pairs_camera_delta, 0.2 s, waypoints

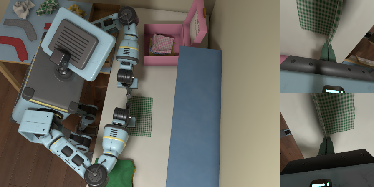R -74 183 1602, 7 38 92, 100 4 -9, 2. L -60 -25 1704, 8 31 95, -99 -5 10, 2. Base. Camera 2399, -1 -44 -90

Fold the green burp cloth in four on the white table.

R: position x=+20 y=+2 z=-2 rotation rx=+0.0 ry=-1.6 rz=+0.3 grip=-2 | L: position x=+18 y=+2 z=-1 rotation rx=+0.0 ry=-1.4 rz=+0.1 grip=-2
